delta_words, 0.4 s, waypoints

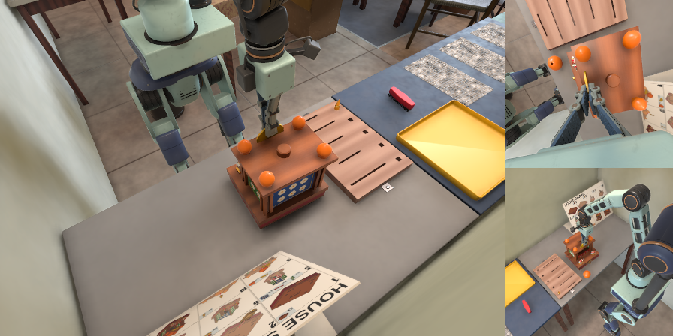R 21 441 425, 5 100 3, 48 0 -88, 3. Base. Camera 629, -3 81 58, 100 4 0

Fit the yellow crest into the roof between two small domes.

R right 2 down 9 away 2 tipnear 1 tipleft 2 close 3
